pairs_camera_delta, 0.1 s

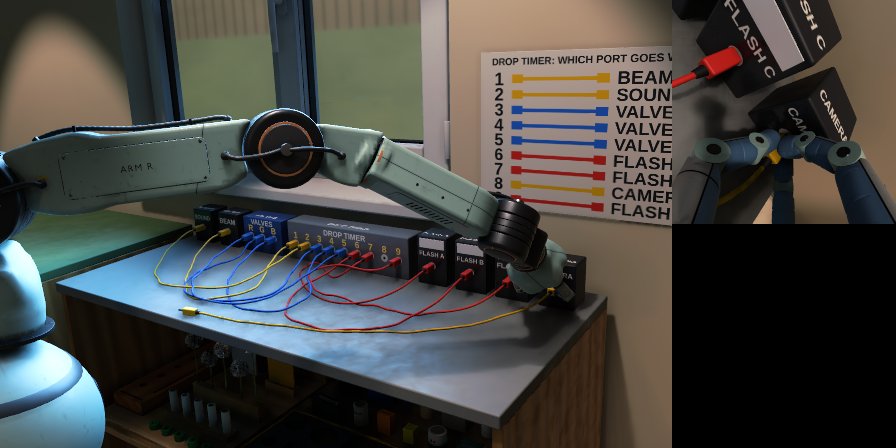R 373 104 1168, 50 38 78, 85 -36 -38, 4, tips 0 -12 146, 3 1 141, -13 7 145. Base. Camera 484, -6 -96 -27

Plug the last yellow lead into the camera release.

position x=+5 y=+0 z=+8 rotation rx=+0.1 ry=+0.1 rz=-0.1 grip=-4 thumb thumb_x=-1 thumb_y=+18 thumb_z=-11 index index_x=-9 index_y=-4 index_z=-6 middle middle_x=+19 middle_y=-16 middle_z=-15
